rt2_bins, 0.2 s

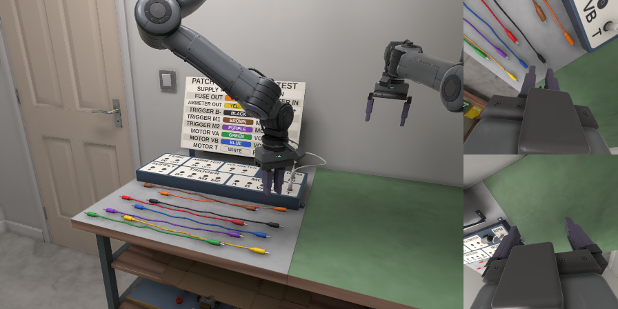R 369 -78 1121, 0 2 -100, 1 -100 -2, 94. L -34 138 977, 1 0 -100, 80 -60 1, 22. Base. Camera -732 -156 1353, 80 49 -34, 52 -85 1

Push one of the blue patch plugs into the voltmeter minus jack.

0 128 128 128 128 128 128 0 117 132 127 106 145 155 194 128 128 128
